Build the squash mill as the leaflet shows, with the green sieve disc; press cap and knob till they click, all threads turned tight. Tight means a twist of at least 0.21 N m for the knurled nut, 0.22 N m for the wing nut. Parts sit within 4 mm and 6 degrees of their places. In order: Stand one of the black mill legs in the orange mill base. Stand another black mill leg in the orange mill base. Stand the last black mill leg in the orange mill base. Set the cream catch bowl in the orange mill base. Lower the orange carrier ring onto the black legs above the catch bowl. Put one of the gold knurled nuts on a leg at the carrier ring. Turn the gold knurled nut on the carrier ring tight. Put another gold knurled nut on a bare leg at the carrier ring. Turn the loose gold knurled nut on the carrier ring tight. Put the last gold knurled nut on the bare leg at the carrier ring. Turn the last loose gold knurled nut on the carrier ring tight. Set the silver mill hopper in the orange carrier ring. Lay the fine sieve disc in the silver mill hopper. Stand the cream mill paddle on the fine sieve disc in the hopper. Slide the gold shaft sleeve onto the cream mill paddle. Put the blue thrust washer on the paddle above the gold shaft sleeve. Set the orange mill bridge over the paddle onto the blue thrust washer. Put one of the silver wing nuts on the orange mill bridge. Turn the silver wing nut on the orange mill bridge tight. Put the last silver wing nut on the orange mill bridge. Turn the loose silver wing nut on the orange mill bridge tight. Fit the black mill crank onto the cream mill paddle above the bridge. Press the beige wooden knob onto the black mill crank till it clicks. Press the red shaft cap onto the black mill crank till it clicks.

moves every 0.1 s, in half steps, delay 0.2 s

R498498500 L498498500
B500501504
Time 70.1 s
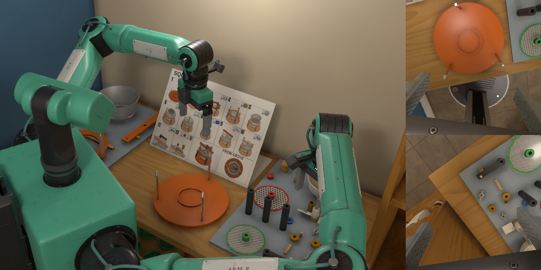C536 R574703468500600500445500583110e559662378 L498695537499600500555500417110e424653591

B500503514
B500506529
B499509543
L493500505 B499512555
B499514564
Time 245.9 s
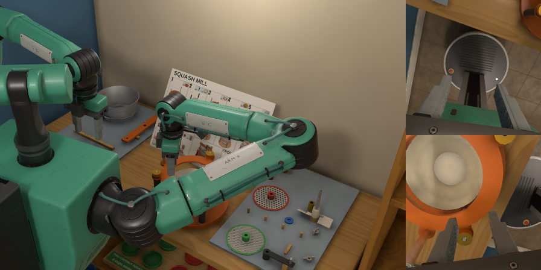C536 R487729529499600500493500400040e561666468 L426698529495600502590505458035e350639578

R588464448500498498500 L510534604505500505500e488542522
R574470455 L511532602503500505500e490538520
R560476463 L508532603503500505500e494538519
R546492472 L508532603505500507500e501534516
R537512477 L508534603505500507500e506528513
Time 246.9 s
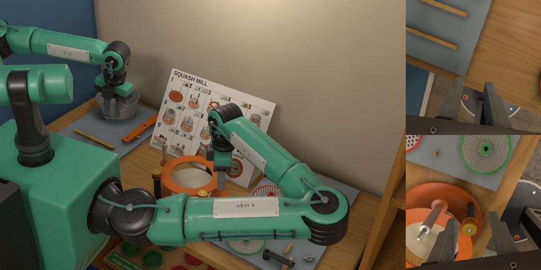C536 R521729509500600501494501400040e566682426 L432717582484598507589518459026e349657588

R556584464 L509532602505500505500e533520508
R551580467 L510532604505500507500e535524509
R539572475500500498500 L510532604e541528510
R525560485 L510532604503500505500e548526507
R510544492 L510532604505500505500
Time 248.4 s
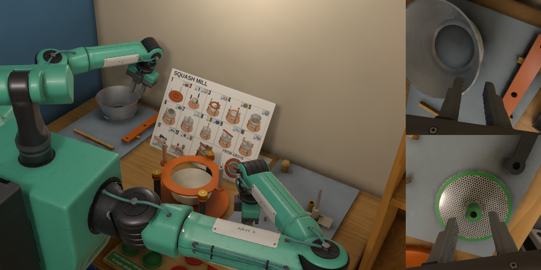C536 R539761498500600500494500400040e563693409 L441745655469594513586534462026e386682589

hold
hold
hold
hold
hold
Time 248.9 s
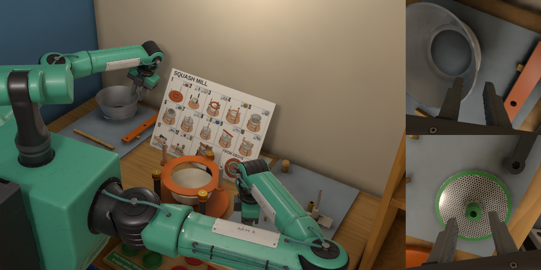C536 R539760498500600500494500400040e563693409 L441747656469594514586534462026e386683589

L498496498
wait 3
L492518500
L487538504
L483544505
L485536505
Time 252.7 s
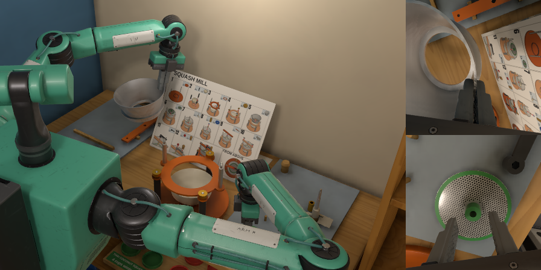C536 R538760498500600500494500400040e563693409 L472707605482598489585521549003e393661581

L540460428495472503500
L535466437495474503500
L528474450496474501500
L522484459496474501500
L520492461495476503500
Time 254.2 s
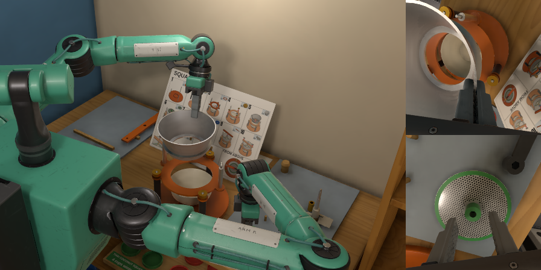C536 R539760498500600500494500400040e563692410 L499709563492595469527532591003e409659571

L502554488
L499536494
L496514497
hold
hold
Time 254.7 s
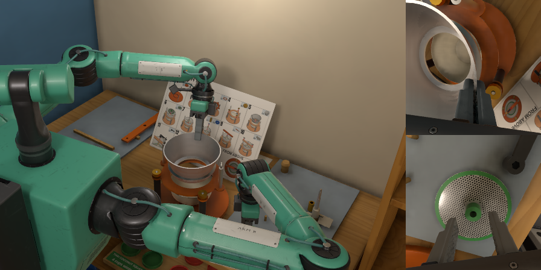C536 R538760498500600500494500400040e563692409 L501726560492594468521533592003e411669573

L496496499496500499500
hold
L496496497496500501500
L495504495495500503500
L495514495493500503500
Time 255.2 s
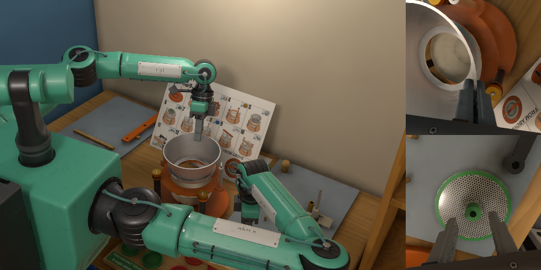C536 R538760498500600500494500400040e563692409 L501726560492594467521534592003e411669574

L494516497
L496512499
L496510497
L496508497
L496508497e507504495
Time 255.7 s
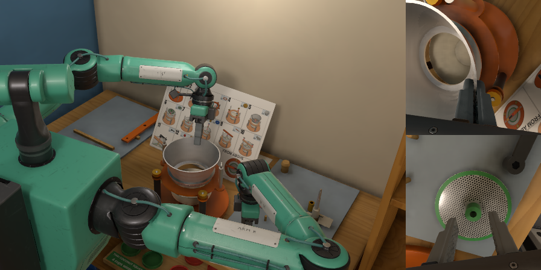C536 R538760498500600500494500400040e563692409 L501730559491593465521536591003e412672574

L496508499
hold
hold
hold
hold
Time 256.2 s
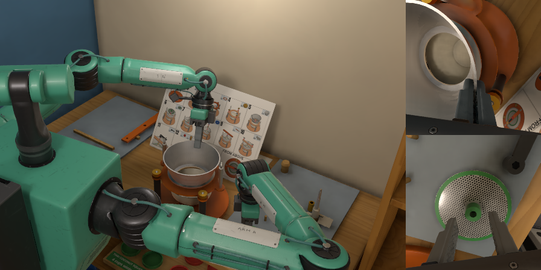C536 R539760498500600500494500400040e563693409 L501733559491593465521536591002e412672574

hold
L494496499
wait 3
L496500497
L496506497
L498510498500502502500
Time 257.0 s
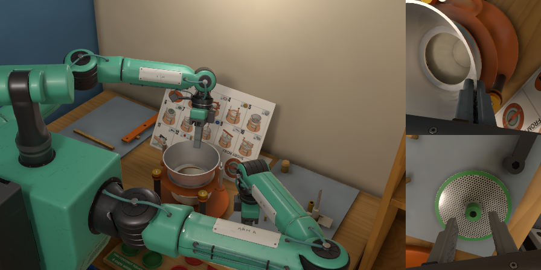C536 R538760498500600500494500400040e563693409 L500733559492593465521536591003e412672574

L498508498
hold
hold
L498496500498500502500
hold
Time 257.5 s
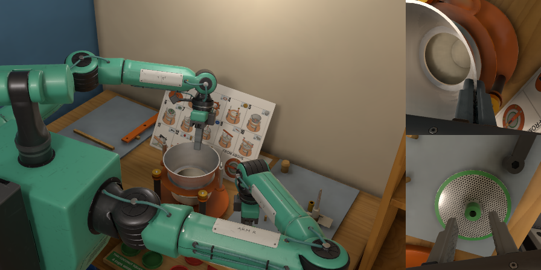C536 R538760498500600500494500400040e563692409 L501734559491593465521536591003e412673574

L496496499498500500500
hold
L496498497500500500524
L496498497
hold
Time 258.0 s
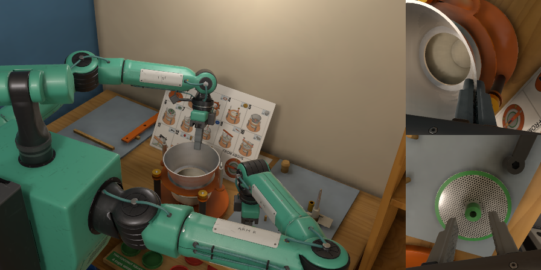C536 R538760498500600500494500400040e563693409 L501734559491593465521536591002e412673574

hold
hold
R498510500
R498526500
R498534500
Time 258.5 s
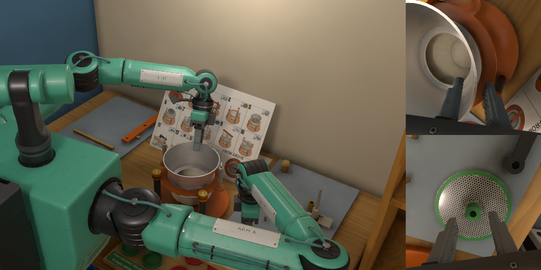C536 R538761498500600500494500400040e563692409 L501735559491593465521536591026e412673574

R498530498
R496522497
R496516499
R498510500
hold
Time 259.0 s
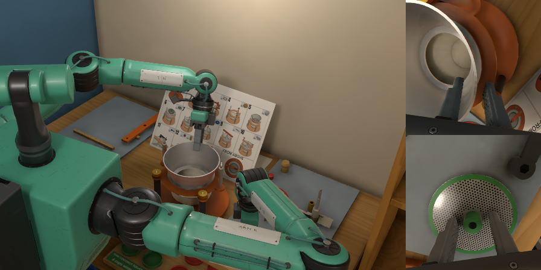C536 R539769498500600500494500400040e563693411 L501735559491593465521536591026e412674574

hold
R496496499500500500460
hold
hold
hold
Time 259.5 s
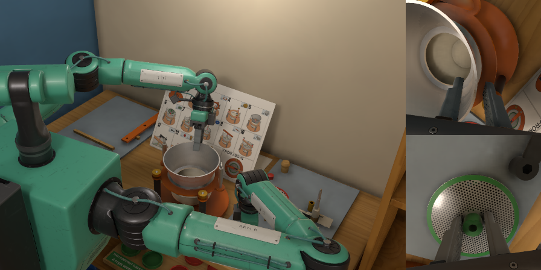C536 R539769498500600500494500400022e563693411 L501735559491593465521536591026e412674574

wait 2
R498476500 L499482506502500498500
R496454501 L500466512
R488426508 L498454512
R483406515 L494456511500498502520
R478396520 L481470527504488503500
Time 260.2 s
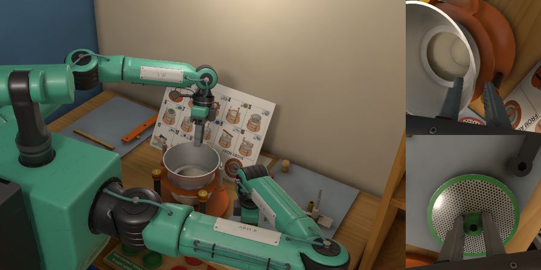C536 R538763499500600500494500400022e563693410 L501730561491594466521535591026e412672573

R475394522 L464486548509478506500
R475394524e507466538 L450500568513470507500
R473394523e508462542 L443506574513468509500
R475394522 L440508580513466509500
R476402520 L442508578513466507500
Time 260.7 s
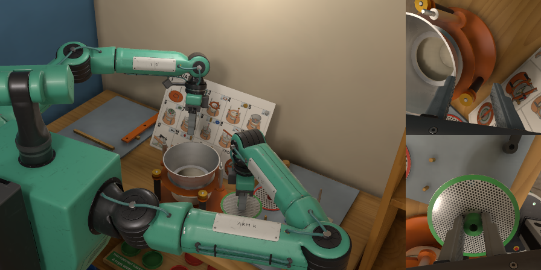C536 R533737504500600500494500400022e565688416 L494726573493595470504530595046e407667576

R478412520 L442510580513464507500
R478428520 L442510578513464505500
R478452520 L442508580513464505500
R473474523 L442508578513466505500e463490511
R458488539e499466559 L442508578511466504500
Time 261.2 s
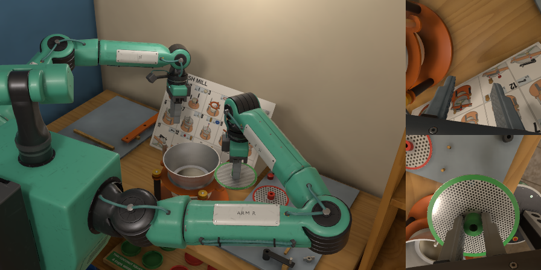C536 R528715510500600500494500400022e566679426 L480729594495598479472518594046e393664582

R442494556500498500500e496456583 L442508580512464502500
R428498568e491454600 L442510580512464502500
R423500571 L442510580514464503500
R431498564 L442510576512464500500
R440500556 L445514575512464500500
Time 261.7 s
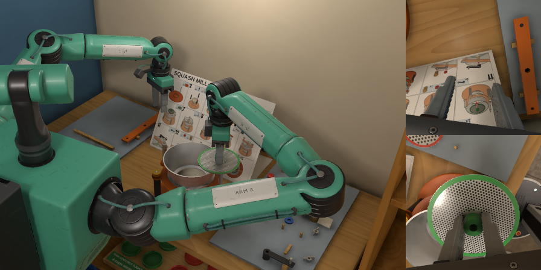C536 R513713525500600500495500400022e565668449 L464732617497599489440507580046e380662586

R453510544 L448528567510468500500
R461524535 L456546561510472500500
R466552530 L464570550508478500500
R468574528e490516553 L470588539506482499500
R475580524 L478588528504488499500
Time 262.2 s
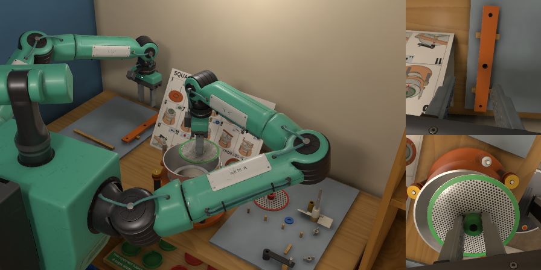C536 R502717536500600500495500400022e562664464 L453740633499600497422501563046e374665589

R481570515 L484576517504492499500
R489552506 L493556507502496498500
R494534499 L498534500
R498516498 L498516498
hold
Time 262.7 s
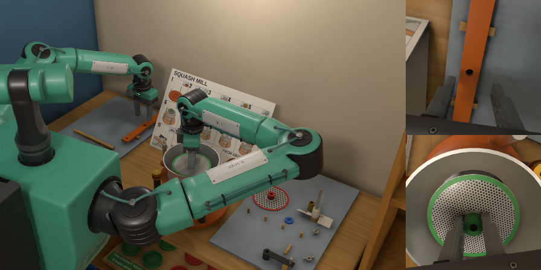C536 R497735541500600500495500400022e560671474 L449760639500600500417500556046e373676591

hold
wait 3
L500498498
hold
hold
hold
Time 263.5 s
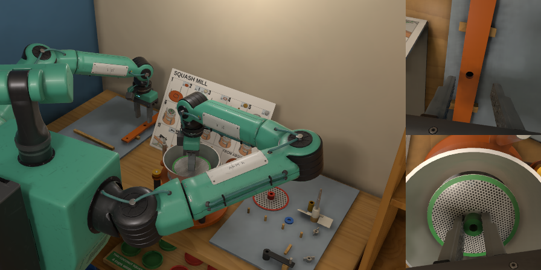C536 R497736541500600500495500400022e560671474 L449761639500600500417500556046e373677591

R496508499
R496520499
R498524498
R498522498
R498520498
R498518498
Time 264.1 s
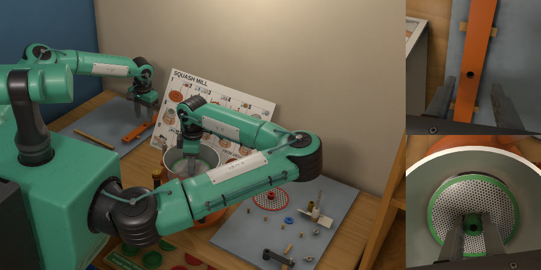C536 R497740541500600500495500400022e561673475 L449761639500600500417500556046e373677591

R498516500
R498514500
R498512498
R500510498
hold
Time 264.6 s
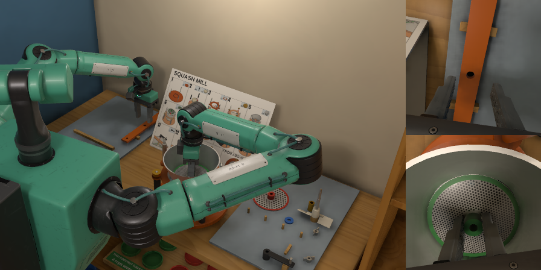C536 R497745541500600500495500400022e561675475 L449761639500600500417500556046e373677592

hold
hold
R498502498500500500518
hold
hold
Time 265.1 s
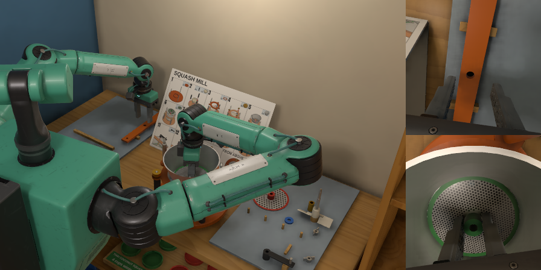C536 R497746541500600500495500400022e561676475 L449761639500600500417500556046e373677592

R498498500
R500486500e495488503
R502466500
R514440503500500498487
R530422504500498500500 L498496498
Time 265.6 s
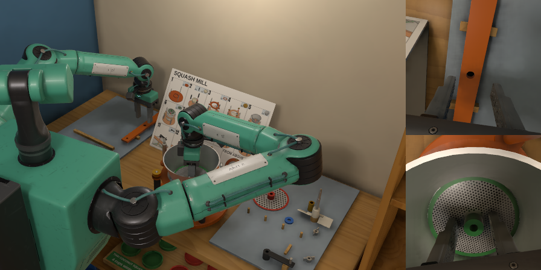C536 R498745541500600500495500400040e561675475 L449761639500600500417500556046e373677591

R542416506500498500500
R542424506
R544440506
R548460505500498500500
R562478504500496500500
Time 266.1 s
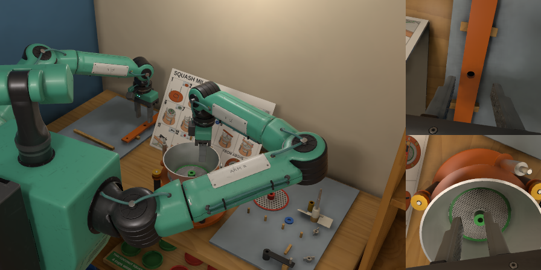C536 R506726543500600500496500400027e562669469 L449761639500600500417500556046e374677591

R585490504500496498500e511508465
R599498503500496498500e512512461
R606502498500496498500e512518461
R607506494500496500500e512522460
R610506491500494498500e509518463
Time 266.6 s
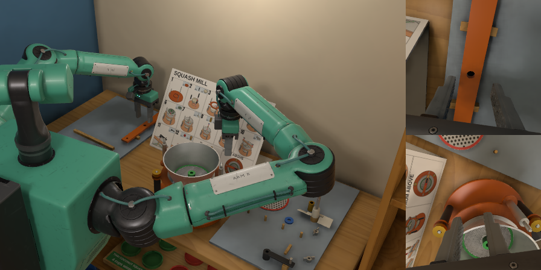C536 R530723544500600500499500400027e565671457 L449761639500600500417500556046e374677591

R609506484500494498500e507516465
R606504480500494498500e506516467 Le511500498
R605504475e506518469
R604506469500496498500e504514468
R601508461500494498500
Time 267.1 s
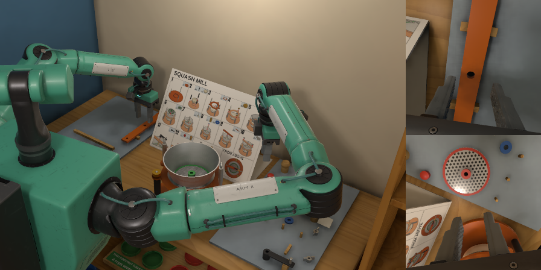C536 R556724540500600500504500400027e566675448 L449761639500600500417500556046e374677591

R600504456500494498500
R597504452500494500500
R592506446500494500500
R577512448500496498500
R560520451500496498500
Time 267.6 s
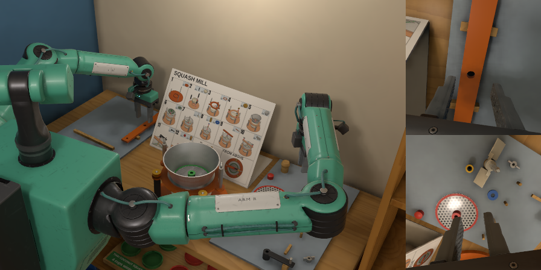C536 R582727529499600500509500400027e567680438 L449761639500600500417500556046e374676591

R535526466
R514528482
R503524494
hold
hold
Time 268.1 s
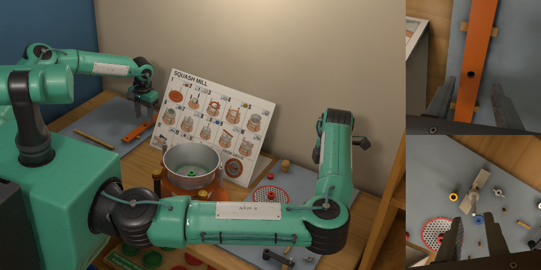C536 R594733520500600500511500401027e567684431 L449761639500600500417500556046e374676591

R496496499
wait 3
R496496499
hold
hold
R496498499
hold
R496500499
R494516497e501498506
R494534497e501498506
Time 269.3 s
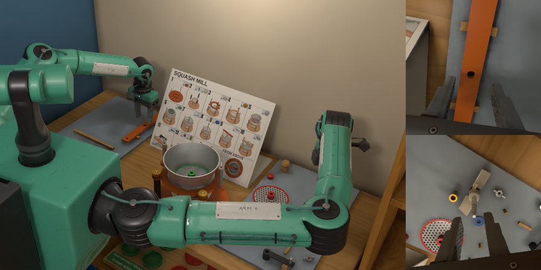C536 R594734520500600500511500401027e567684431 L449761639500600500417500556046e374676591

R496548497e501508504
R496556499e501512504
R496560497
R496556497
R496546497
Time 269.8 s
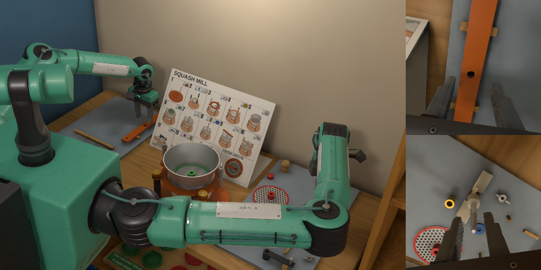C536 R593747520500600500511500401027e567686430 L449761639500600500417500556046e374676591

R498534500
R498522500
R496516497
R496506499
hold
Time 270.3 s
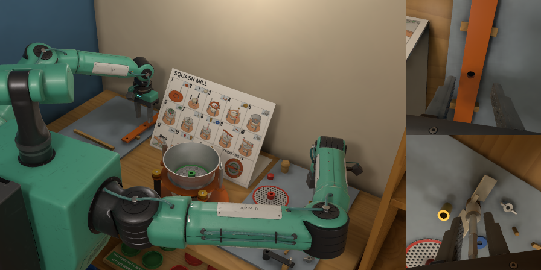C536 R593756520500600500511500401027e568688431 L449761639500600500417500556046e374676591

hold
R498496498500500500473
hold
hold
R496498499
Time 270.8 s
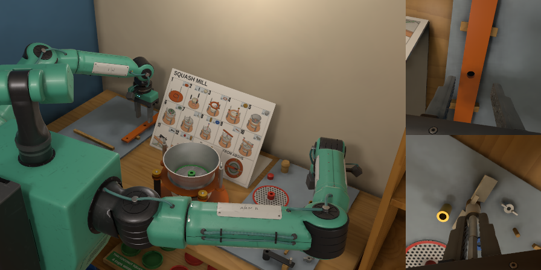C536 R593757520500600500511500401009e568688431 L449761639500600500417500556046e374676591

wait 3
R498476500
R496452501
R484434511
R469428523
R448430539
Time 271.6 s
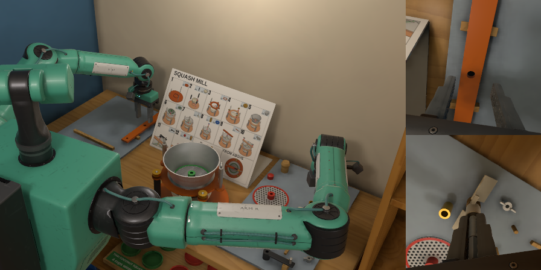C536 R593751520500600500511500401009e567687431 L450761639500600500417500556046e374676591

R427436549e501472547
R417442549e499470547
R412444546e498470544
R407444541
R405444537
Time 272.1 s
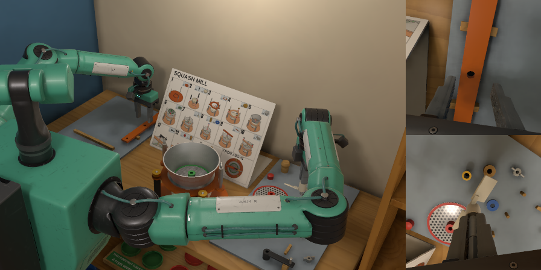C536 R580736530500600500511500401009e568682437 L449761639500600500417500556046e374676591

R404444530
R401446528
R400446523
R399446517e489466545
R398446513e487462544
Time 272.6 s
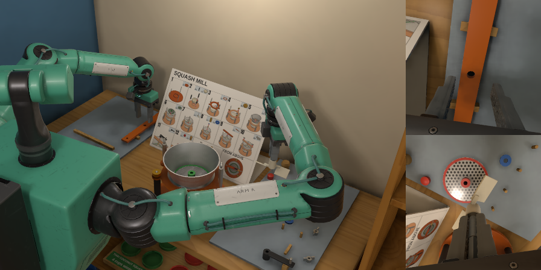C536 R556723540501600500511500401009e567675447 L449761639500600500417500556046e374676591

R398450509
R395458506
R393466504
R394474498
R402482493e482474541
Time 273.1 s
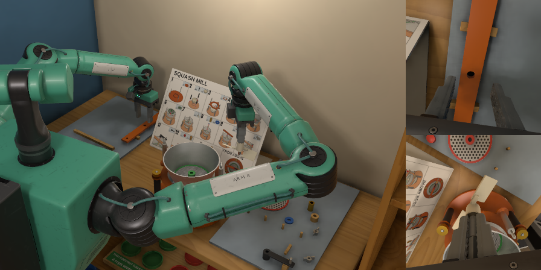C536 R530710543501600500511500401009e564667457 L449761639500600500417500556046e374676591

R422490493e483478535
R438496494e486484530
R449512492
R451530490
R451548489
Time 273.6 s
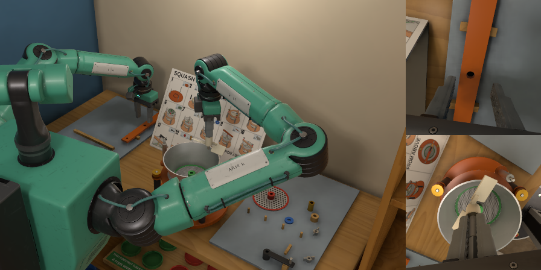C536 R508707543501600500511500401009e560661466 L449761639500600500417500556046e374676591

R455554491
R469548494
R485534495
R494518497
hold
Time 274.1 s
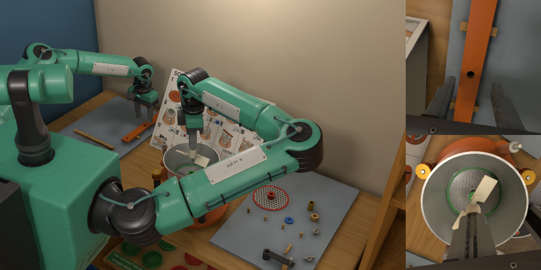C536 R497718541501600500511500401009e559663472 L449761639500600500417500556046e374676591

hold
hold
R500516498
R503532496498498500500
R501534496
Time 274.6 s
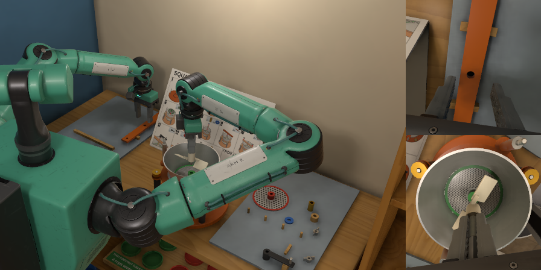C536 R497722541500600501511500401009e559665473 L449761639500600500417500556046e374676591

R498524498
R498516500e499502504
R498512500
R498510498
R496508497
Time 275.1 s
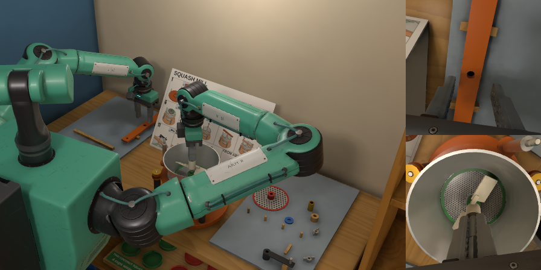C536 R497728541500600499512499401009e559667473 L449761639500600500417500556046e374676591

R498504498
hold
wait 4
R498500498
hold
hold
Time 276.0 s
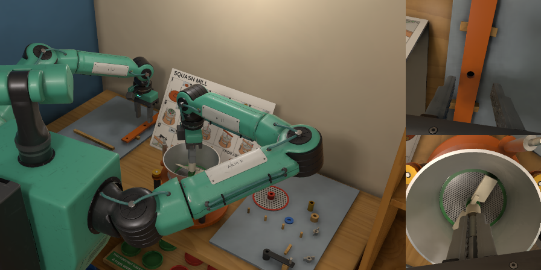C536 R497730541500600500512500401009e560667473 L449761639500600500417500556046e374676591

hold
R498504498
R498510498
R498512498502502498500
R498512498
hold
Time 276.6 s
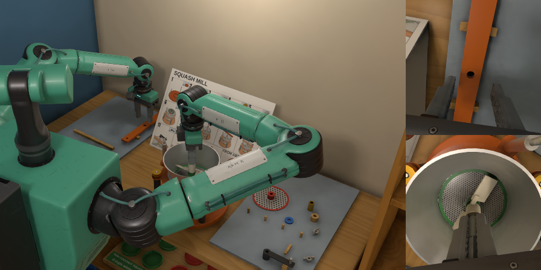C536 R497732541500600500512500401009e560668473 L449761639500600500417500556046e374676591

hold
hold
R498500498
R498502498
R498498498
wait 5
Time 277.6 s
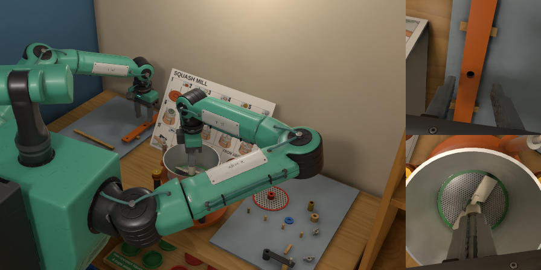C536 R497733541501600501511501401009e560669473 L449761639500600500417500556046e374676591

R498498498500500500518
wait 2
R498498500
hold
R498482500
R500460498
R504432501500498500500
